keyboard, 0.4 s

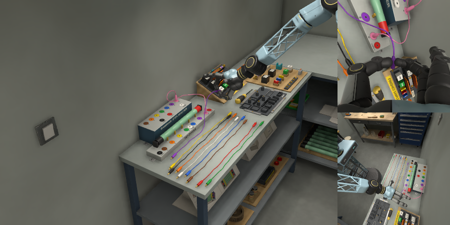R 198 960 1748, -64 67 36, -33 -68 66, 3, tips 0 -15 157, 30 100 175, 0 11 159, -30 95 176. Base. Camera 1099, -4 52 85, 100 7 0

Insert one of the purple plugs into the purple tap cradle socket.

> a31 r20 s27 k7 e15 j17 x3
